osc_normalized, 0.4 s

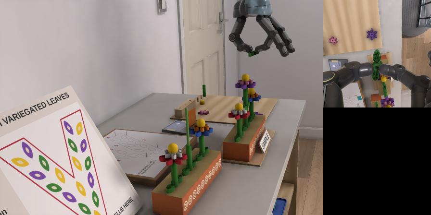R 470 166 239, -6 0 -100, -99 13 6, 8, tips 0 -18 158, 30 106 170, 0 13 160, -30 106 171. Camera 167 1375 442, 46 -84 -29, -89 -46 -7

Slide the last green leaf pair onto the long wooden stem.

[-0.013, 0.590, 0.042, -0.002, 0.000, 0.036, 1.00, 0.000, 0.000, 0.000, 0.000, 0.000, 0.000, 0.000, 0.000, 0.000, 0.000, 0.000, 0.000]
